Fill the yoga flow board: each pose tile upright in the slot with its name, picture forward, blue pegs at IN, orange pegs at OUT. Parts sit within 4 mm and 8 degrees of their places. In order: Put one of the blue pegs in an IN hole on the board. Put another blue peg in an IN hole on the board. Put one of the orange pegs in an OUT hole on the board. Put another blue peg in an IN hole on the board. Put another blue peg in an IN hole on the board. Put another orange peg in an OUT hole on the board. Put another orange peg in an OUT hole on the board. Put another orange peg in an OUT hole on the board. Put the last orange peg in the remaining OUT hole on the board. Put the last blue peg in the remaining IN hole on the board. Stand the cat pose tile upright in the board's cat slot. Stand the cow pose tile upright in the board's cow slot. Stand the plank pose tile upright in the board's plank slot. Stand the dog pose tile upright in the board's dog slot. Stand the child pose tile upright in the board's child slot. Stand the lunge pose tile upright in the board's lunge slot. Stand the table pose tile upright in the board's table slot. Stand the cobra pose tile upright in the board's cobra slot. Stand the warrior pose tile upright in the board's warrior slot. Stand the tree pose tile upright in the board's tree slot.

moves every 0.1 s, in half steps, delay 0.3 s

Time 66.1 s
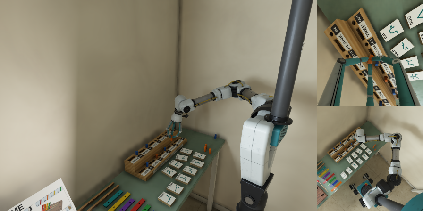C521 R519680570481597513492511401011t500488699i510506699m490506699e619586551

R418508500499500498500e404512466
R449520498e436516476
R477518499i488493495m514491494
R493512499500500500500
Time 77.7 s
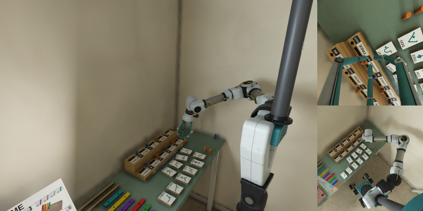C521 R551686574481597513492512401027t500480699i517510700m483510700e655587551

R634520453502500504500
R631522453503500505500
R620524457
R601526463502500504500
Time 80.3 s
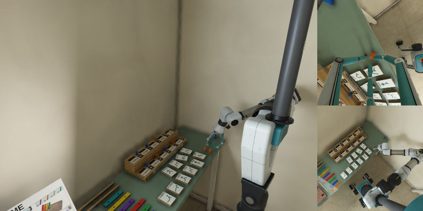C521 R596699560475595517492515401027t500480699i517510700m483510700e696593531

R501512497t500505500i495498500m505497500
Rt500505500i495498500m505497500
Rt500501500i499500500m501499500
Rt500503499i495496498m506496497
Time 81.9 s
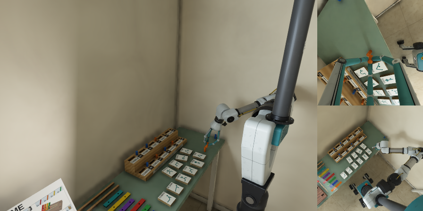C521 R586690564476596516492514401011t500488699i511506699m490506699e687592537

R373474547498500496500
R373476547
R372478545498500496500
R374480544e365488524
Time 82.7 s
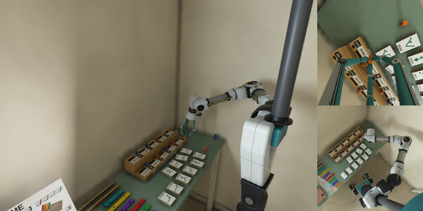C521 R545682580481597513493511401011t500488699i511506699m490506699e643587552

R380484543501500497500
R391492538500500496500
R416500530
R443508517
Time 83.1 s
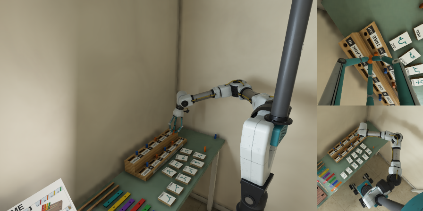C521 R524679588483598511493510401011t500488699i511506699m490506699e619586551

R471510509500500500500
hold
hold
hold
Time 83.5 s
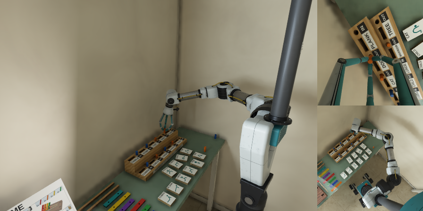C521 R511680593485598510493510401011t500488699i511506699m490506699e604589548

hold
hold
hold
hold
hold
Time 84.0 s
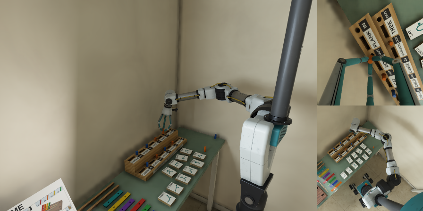C521 R510681593484598510493509401011t500488699i511506699m490506699e604590548

R503496496
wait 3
R500504496498500496500
R498510496496500493500i485492493m513494495
R497518495496500493500
R498522496
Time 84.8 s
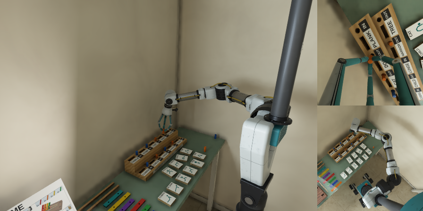C521 R510681593485598510493509401011t500488699i511506699m490506699e604590548

R503524496
R503522496e488512495
hold
hold
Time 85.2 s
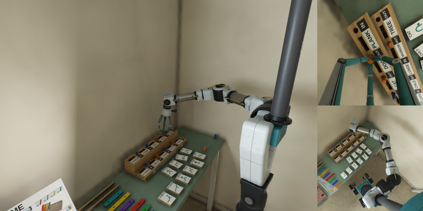C521 R510685593488599508493508401011t500488699i511506699m490506699e600592546

hold
hold
R501500497t500507498i489494496m510495497
Rt500502499i496498499m503498499
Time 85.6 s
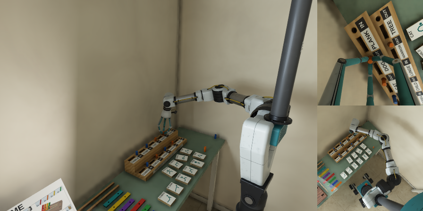C521 R510687593488599508493508401011t500488699i511506699m490506699e599592546

Rt500499500i501500500m499500500
Rt500499500i501501500m499501500
Rt500498500i501501500m499501500
R501492497t500498500i502501500m498501500
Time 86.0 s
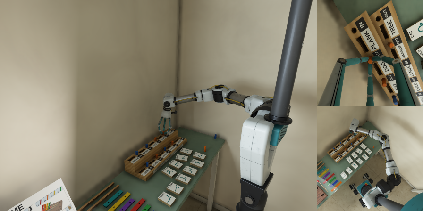C521 R510687593488599508493508401013t500487699i512507700m489506700e599593546

R501478497t500495500i504502500m495503500
R504456495501500502500m495503500
R513426491
R531406485502500504500t500498501
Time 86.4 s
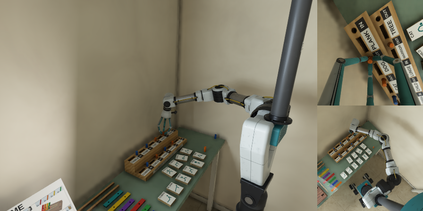C521 R510686593488599508494508401020t500484699i515508700m487508700e599592546

R564416476503500505500e598452528
R599444464503500505500t500499500e635462530
R624488455503500505500e651478526
R632518450503500505500
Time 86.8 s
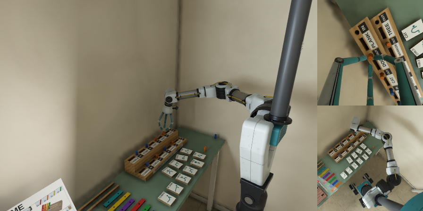C521 R514674592486599510493509401027t500480700i517510700m483510700e609586549

R632540450501500506500
R632548450501500506500
R631552451
R630552449502500504500
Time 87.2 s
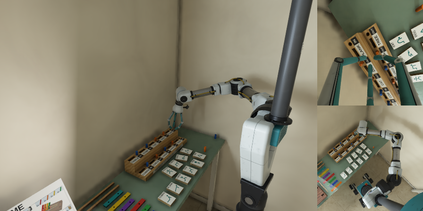C521 R537676584482598512493511401027t500480699i517510700m483510700e634583553

R630552449502500504500e635526471
R630550449503500505500e633522463
R631550451503500505500
R629550452503500505500
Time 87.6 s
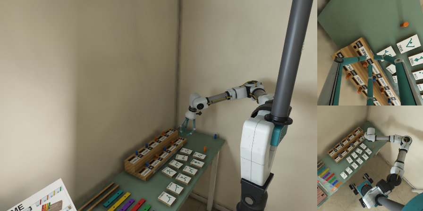C521 R556683577480597513492512401027t500480699i517510700m483510700e658588550

R619546455503500505500
R604540461503500505500
R577528469
R550518479
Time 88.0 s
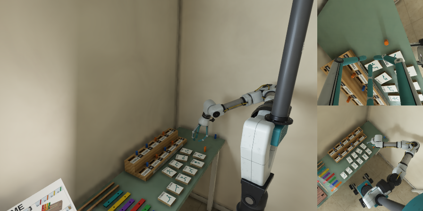C521 R577692570477596515492514401027t500480699i517510700m483510700e679592542

R525510488
hold
R504500495
hold
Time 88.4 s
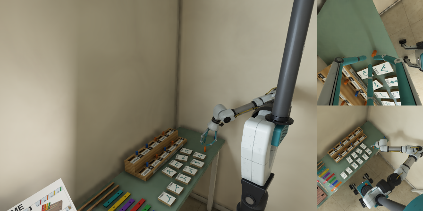C521 R587696566475595516492514401027t500480699i517510700m483510700e689593536

hold
hold
R501510497503500501500
R501524497
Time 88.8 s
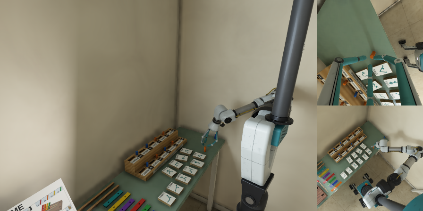C521 R588696566475596516492514401027t500480699i517510700m483510700e689593536

R501534497
R501534497t500502500i497499500m503498500
R501528497t500505500i495497500m505497500
R501520497m505497500
Rt500505500i495497500m505497500
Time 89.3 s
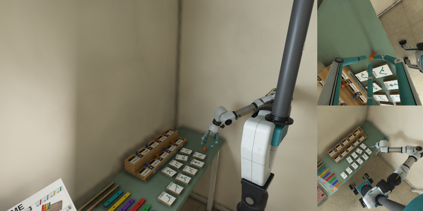C521 R588701566475595517491515402026t500480699i516509700m484510700e688594537

R498504496t500505500i495497500m505497500
Rt500501500i499500500m501499500
Rt500503498i495497497m506496497
R501500497t500508497i490494496m512493495
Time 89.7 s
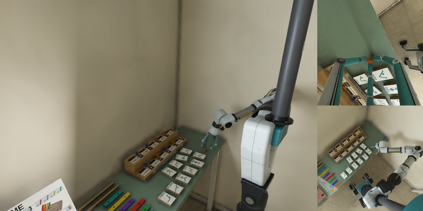C521 R588704566475595517492515402014t500486700i511506700m489507700e687595537

Rt500511496i486492494m515491493
Rm514492494
R499494498
R495480503
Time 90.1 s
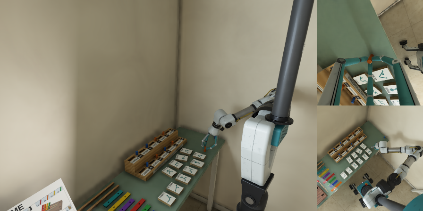C521 R588704566475595517492515402012t500486699i510505699m490506700e687595537

R483464511499500498500
R459452529498500496500
R432450551497500495500e434486538
R407458572497500495500e403484551
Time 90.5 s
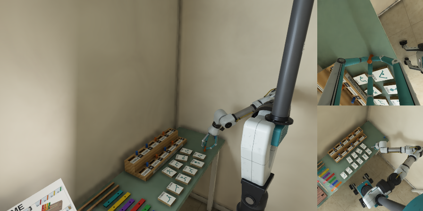C521 R588703567475595517492515402011t500487699i510505699m490506699e687594537

R393466584497500495500e382482556
R387472590497500495500e371482553
R385478591496500493500
R384478592496500493500
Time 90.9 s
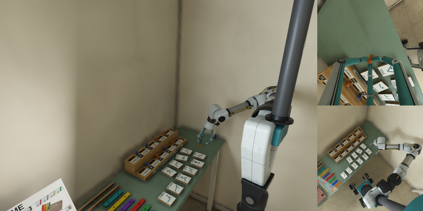C521 R577696576477596515492514401011t500487699i510505699m490506699e674592545

R385482591497500495500
R394490581499500494500
R409498571499500494500
R435506547
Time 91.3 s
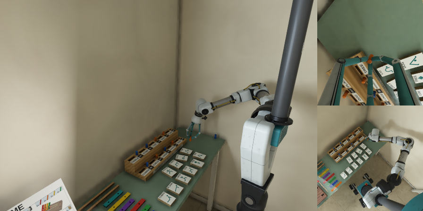C521 R558693591481597512493511401011t500487699i510505699m490506699e650590552

R459510529499500498500i487494495m513491494e433510498
hold
R493502504
hold
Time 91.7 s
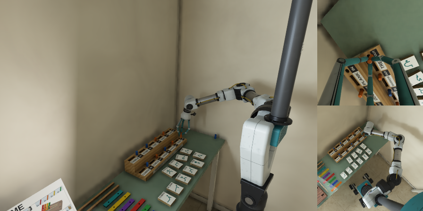C521 R544694602484598511493510401011t500487699i510505699m490506699e632592553

hold
hold
hold
R502502495504500503500
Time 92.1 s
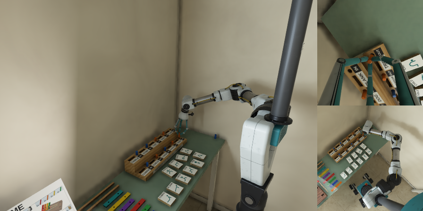C521 R543695604484598510493509401011t500487699i510506699m490506699e630592553

R502508495505500504500
R502516495
R502522495
R500524496
R500522496
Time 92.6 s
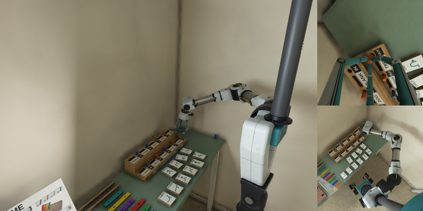C521 R542696604483598512493511401011t500487699i510506699m490506699e631592553

R501514497
hold
hold
Ri488493495
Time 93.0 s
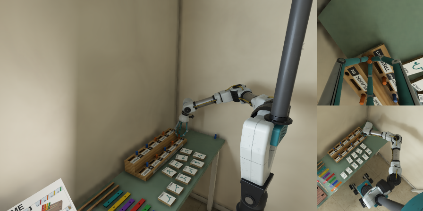C521 R543700603482598512493511401011t500487699i510506699m490506699e631594552

hold
hold
R501498497t500505499i494496498m507495498
Rt500501500i499500500m500500501
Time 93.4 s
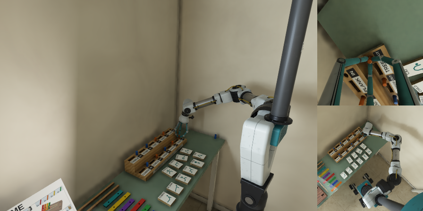C521 R543701604482598512493511401011t500487699i510505699m490506699e631595552

Rt500499500i501501500m499500500
R500498496t500498500i501501500m499501500
Rt500498500i502501500m499501499
R500496496t500497500i502501500m498501500
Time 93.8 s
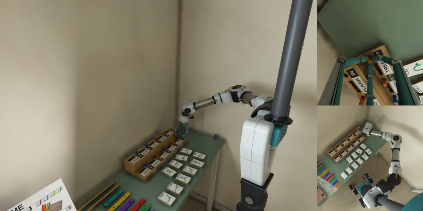C521 R543701604482598512493511401013t500486699i510506699m489507700e631595552

R503480496500506500500t500496500i505503500m495503500
R508462498501512502500t500497500
R524440498503526501500
R546430500503538501500
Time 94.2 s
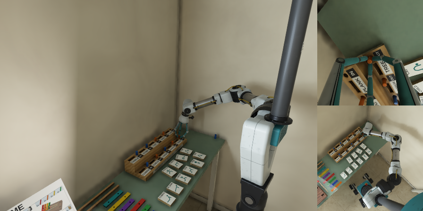C521 R543701603482598512493511401019t500483699i513507699m487508700e631594552

R575438504503546501500i501500500e574472498
R601458508503550501500e584478495
R618482510503550501500e591486491
R622498510503550501500e591496487
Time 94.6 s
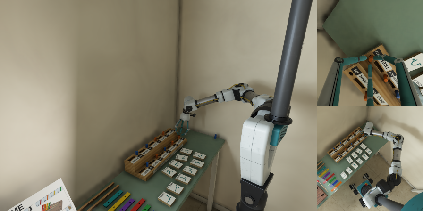C521 R547692604484597516478512403026t500481699i516510699m483510700e639590553

R624510509503550501500
R623512512504552503500
R625516511504552500500
R623514512504552500500
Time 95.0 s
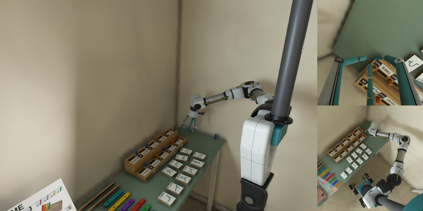C521 R566689607488597522451513414027t500481699i517510699m483510700e654588551

R623514512504550500500
R623514512504550503500
R623514512504550503500
R621514513503552501500
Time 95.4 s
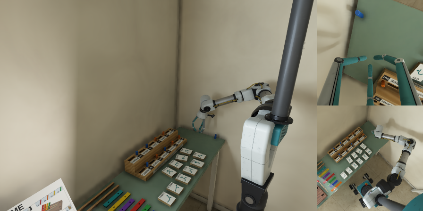C521 R587692609495596526428515432027t500481699i517510699m483510700e668590547

R610514513503552501500
R594512510503550501500
R570506507504538500500
R548502503503526501500
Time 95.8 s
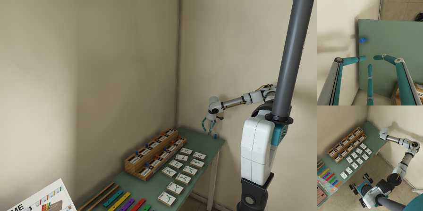C521 R608695612502596528411515456027t500481699i517510699m483510700e679592542

R528500501502514499500
hold
hold
hold
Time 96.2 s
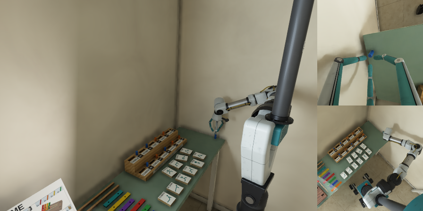C521 R620696614507595529404515476027t500481699i517510699m483510700e683592540

R498496496
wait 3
R498496496
hold
R498496496
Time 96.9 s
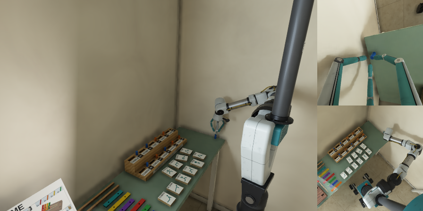C521 R620696614508595529404515478027t500481699i517510699m483510700e682592540

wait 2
R497510499
R497524499
R497534499
R499534498t500502500i498499500m503498499
R499528498t500504500i496498500m505497499
R499520498i496498500m505497500
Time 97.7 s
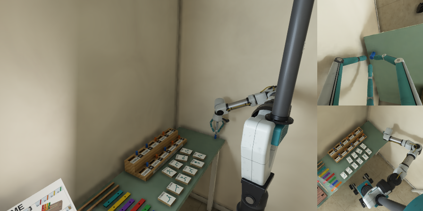C521 R620699614508595529404515478027t500481699i517510699m483510700e681593541

Rt500504500i496498500m504498500
Rt500504500i496498500m504498500
Rt500504500i496498500m504497500
R503498496t500501500i499499500m501499500
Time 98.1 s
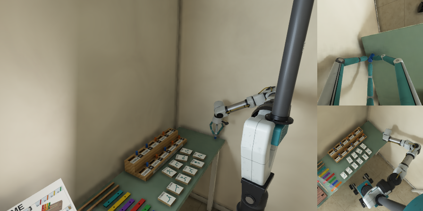C521 R620704614508595529404515478018t500484699i513508699m488507699e679594542

Rt500504498i494496497m506496497
Rt500508497i489493495m511494495
Rt500511496i486492494m514492494
Ri487492495m513493495
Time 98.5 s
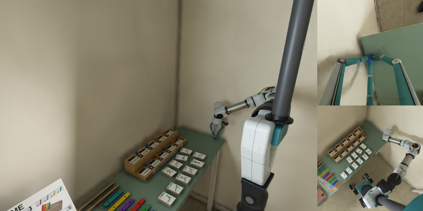C521 R620704614508595529404515478014t500486700i512507700m489506700e679594542

hold
R501498497
hold
hold
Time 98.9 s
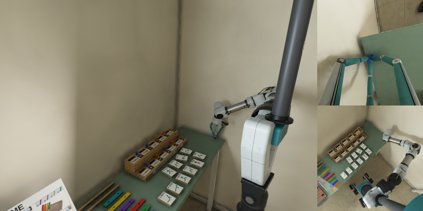C521 R620704614508595529404515478011t500487699i511506699m490506699e679594542

R498480496500496500500
R492462498500488500500
R470440499497476499500
R443428497497466499500e489478509
R412432498496460497500e466480517
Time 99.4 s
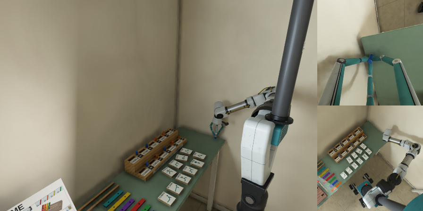C521 R620702614508595529404515476011t500487699i511506699m491506699e680594541

R390442499496456497500e443482529
R375456498495454498500
R372466500495454498500
R370470501497454499500
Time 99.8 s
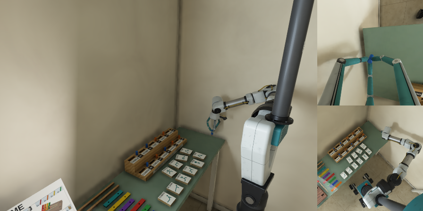C521 R607692614502596528412515456011t500487699i511506699m491506699e676591543

R368472500497454499500
R368472500497454499500
R368474500496454500500
R368474500496454500500e390488520
